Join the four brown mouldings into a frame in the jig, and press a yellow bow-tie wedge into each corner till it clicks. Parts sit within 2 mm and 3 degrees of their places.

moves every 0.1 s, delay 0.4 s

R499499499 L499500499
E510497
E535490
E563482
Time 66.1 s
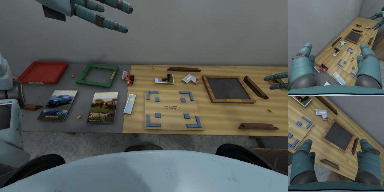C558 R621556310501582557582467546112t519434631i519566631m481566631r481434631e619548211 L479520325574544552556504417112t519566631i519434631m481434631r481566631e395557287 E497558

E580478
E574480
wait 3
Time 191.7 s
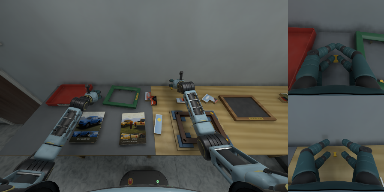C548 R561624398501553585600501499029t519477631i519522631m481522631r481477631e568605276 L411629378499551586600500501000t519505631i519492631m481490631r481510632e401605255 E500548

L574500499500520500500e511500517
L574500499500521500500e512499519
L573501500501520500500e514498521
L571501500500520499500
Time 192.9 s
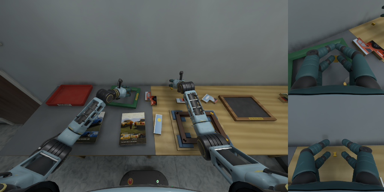C548 R561624398501553585600501499029t519477631i519522631m481522631r481477631e567605275 L474624378546551572584500446000t519505631i519492630m481490631r481510632e413604270 E500548

hold
R498511504500499499500t500501500i500496499m500497500r500502500
R497522509500498499500t500504499i500491497m500492498r500507498
R496530512500497500500t500501500i500497499m500498500r500502500
R497530511t500504499i500494498m500494498r500506498
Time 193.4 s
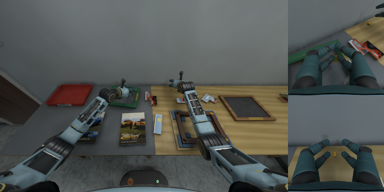C548 R561624398501553585600501499029t519477631i519522631m481522631r481477631e567605276 L476624378548551571583500445000t519505631i519492630m481490631r481510632e414604271 E500548

R498527507t500500501i500500501m500499500r500500501
R499523504t500504499i500495499m500494499r500505499
R500515501t500500501i500501500m500500501r500500501
Ri500504501m500504501r500498501
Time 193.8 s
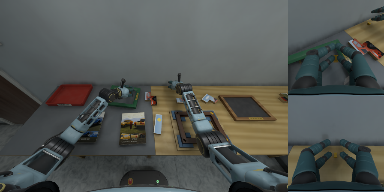C548 R560633402499553585600500501021t519479630i519517630m481518630r481481630e566603278 L476624378547551572583500445000t519505631i519492630m481490631r481510632e414604271 E500548

Li500504499
Rt500504501i500498502m500497501r500503501
Rt500505500i500497501m500496500
Rt500506500i500496500r500505500
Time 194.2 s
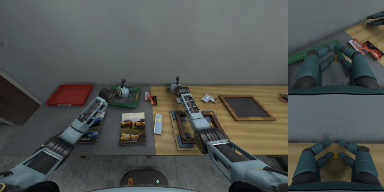C548 R560639403499553585600500501017t519481631i519515630m481515630r481483630e565601280 L476624378548551572583500445000t519505631i519492630m481490631r481510632e414604271 E500548

Rt500506500i500494500m500495500r500506500
Rt500506500i500494500m500495500r500506500
Rt500506500r500505500
Rt500506500i500494500m500495500r500506500
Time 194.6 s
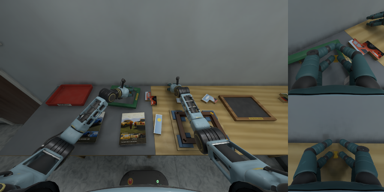C548 R560639403499553585600500501014t519485631i519515631m481515631r481485631e565601280 L476624378548551572583500445000t519505631i519492631m481490631r481510632e414604271 E500548

Rt500506500i500494500m500501500r500501500
Rt500501499i500498499m500498499r500503499
Rt500503498i500495497m500493497r500507497
Ri500496497m500493498
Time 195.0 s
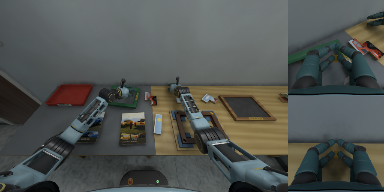C548 R560639403499553585600500501003t519491631i519510631m481511631r481489632e565601280 L476624378548551572583500445000t519505631i519492631m481490631r481510632e414604271 E500548

Rt500505497i500492496m500490496r500510495
Rt500502499i500497499m500495498r500506498
Ri500497499m500495498
R500497499r500505498 L502499499
R499487499 L509499499
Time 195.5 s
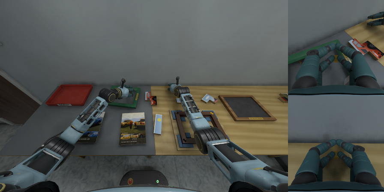C548 R560639403499553585600500501000t519494631i519507630m481511631r481490632e565601280 L476624378548551571583500445000t519505631i519492631m481490631r481510632e414604271 E500548

R499474498501499499500 L519499499
R497460492501497499500 L529500499
R493454483500493500500e516507489 L534500499
R484465464500485500500e526515475 L532499499
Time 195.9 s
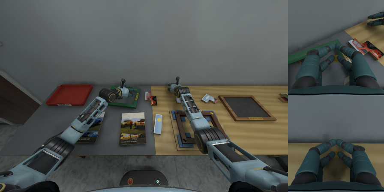C548 R560639403499553585600500501000t519494631i519507631m481511631r481491632e565601280 L476624378548551572583500445000t519505631i519492631m481490631r481510632e414604271 E500548

R475480446500477500500 L526498499
R467494432500471500500 L516498499
R464499427500469500500
R463501427499468501500 Lt500499499
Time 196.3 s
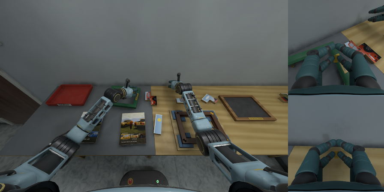C548 R559628401497553585600500504000t519494631i519507631m481511631r481491631e567603278 L484624378548551571583500445000t519505631i519492631m481490631r481510632e419605273 E500548

R464501427499468501500
R464502428499468501500
R465501429500469500500 Lt500498499
R468501435500471500500
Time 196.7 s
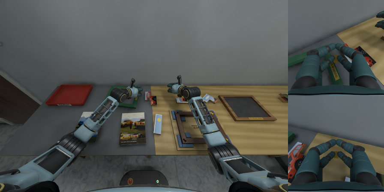C548 R549623382473553581595499532000t519494631i519507631m481511631r481491631e578610263 L491624378547551572583500445000t519505631i519492631m481490631r481510632e424606274 E500548

R471501443499474501500
R477501455499479501500
R483501466499485501500
R490500479500491500500
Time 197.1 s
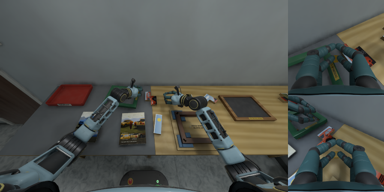C548 R536624357446553566577500563000t519494631i519507631m481511631r481491631e589610250 L491624378548551571583500445000t519506631i519493631m481490631r481510632e424606274 E500548

hold
R498500496500498500500
R499500499
hold
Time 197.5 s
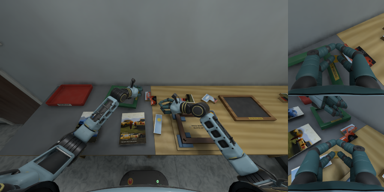C548 R527624339431553549558500582000t519494631i519507631m481511631r481491631e595608243 L491624378548551571583500445000t519506631i519493631m481490631r481510632e424606274 E500548

hold
hold
L499500498
hold
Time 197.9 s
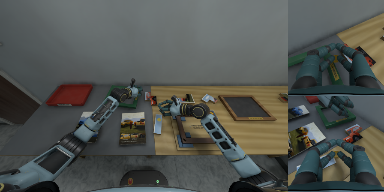C548 R526624338430553547556500583000t519494631i519507631m481511631r481491631e595608243 L491624378548551572583500445000t519506631i519493631m481490631r481510632e424606274 E500548

hold
hold
hold
B494496496
B483488489
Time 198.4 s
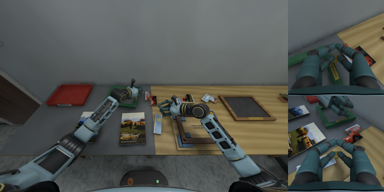C548 R526624338429553547555500583000t519494631i519507631m481511631r481491631e595608243 L491624378548551572583500445000t519506631i519493631m481490631r481510632e424606274 E500548

B471480481
B461473475
B453468470
B448465466
B446464465
B449466467
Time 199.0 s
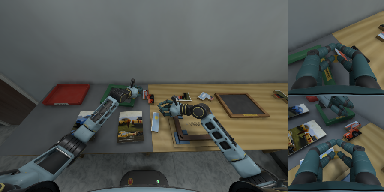C548 R526624337430553547555500583000t519494631i519507631m481511631r481491631e598608238 L491624377548551571583500445000t519506630i519493631m481490631r481510632e427606271 E500548

B454469471
B463475475
B473482482
B485490490
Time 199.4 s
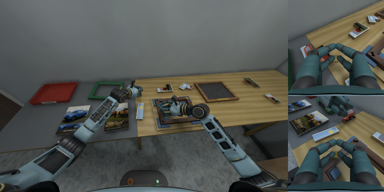C548 R526624338429553547555500583000t519494631i519507631m481511631r481491631e597608239 L491624378547551572583500445000t519506630i519493631m481490631r481510632e426606272 E500548

Lt500497499
hold
hold
L500499499
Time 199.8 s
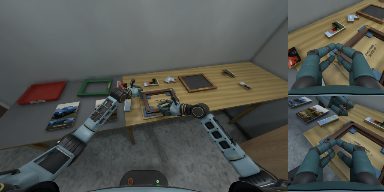C547 R525624339429553547555500583000t519494631i519507631m481511631r481491631e594608245 L490624379547551572583501445000t519506630i519493631m481490631r481510632e423606276 E500548

Lt500498499
hold
hold
hold
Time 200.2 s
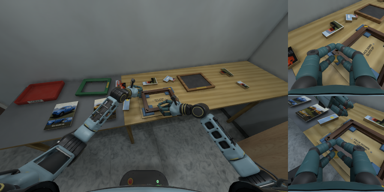C548 R526624338429553547555500583000t519494631i519507631m481511631r481491631e595608243 L491624378548551571583500445000t519505631i519492631m481490631r481510632e424606274 E500548

hold
hold
hold
L501504501
